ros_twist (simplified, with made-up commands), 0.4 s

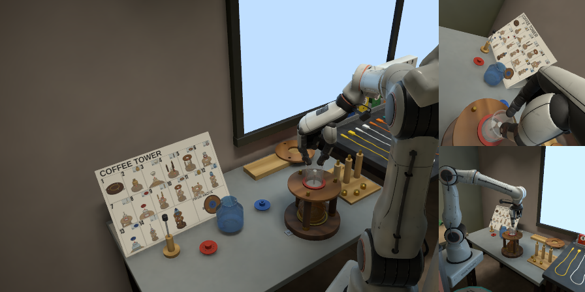R 389 -257 254, -1 1 -100, 87 49 -1, 3, tips 21 49 177, 22 84 179, 9 62 100, -14 59 89, -31 56 81. Base. Camera -84 663 935, 59 -62 -52, -75 -66 -7

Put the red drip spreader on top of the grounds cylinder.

twist: {linear: {x: 0.000, y: -0.002, z: 0.067}, angular: {x: 0.00, y: 0.00, z: 0.00}}
gripper: {position: 0.003}
thumb: {thumb_x: 0.000, thumb_y: 0.000, thumb_z: 0.000}
index: {index_x: 0.000, index_y: 0.000, index_z: 0.000}
middle: {middle_x: 0.002, middle_y: -0.001, middle_z: 0.012}
ring: {ring_x: 0.000, ring_y: -0.006, ring_z: 0.010}
little: {little_x: 0.002, little_y: -0.001, little_z: 0.009}
cmd_vel: {linear: {x: 0.000, y: 0.000}, angular: {z: 0.000}}
